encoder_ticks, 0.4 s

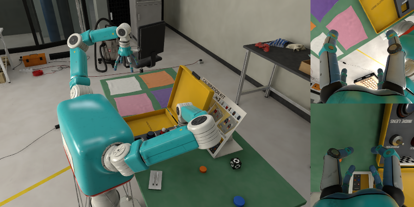R joints 117 60 -105 117 111 -67 37, 406 -176 110, 0 0 -100, 82 57 0, 57, tips 0 -35 123, 35 0 123, 0 35 123, -35 0 123. L joints 156 85 -118 104 -47 103 -48, 350 334 357, 0 0 -100, 0 -100 0, 126, tips 0 73 123, 73 0 123, 0 -73 123, -73 0 123. Torso joints 339. Base. Camera -163 -861 952, 42 71 -56, 86 -52 -1
3383,2726,855,3377,3313,1284,2465,57,0,-35,123,35,0,123,0,35,123,-35,0,123,3825,3018,702,3228,1511,3222,1502,126,0,73,123,73,0,123,0,-73,123,-73,0,123,339,0,0,2048

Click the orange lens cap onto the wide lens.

3351,2841,819,3335,3297,1262,2308,56,0,-35,123,35,0,123,0,34,123,-35,0,123,3824,3018,702,3228,1511,3221,1502,126,0,73,123,73,0,123,0,-73,123,-73,0,123,340,0,0,2048
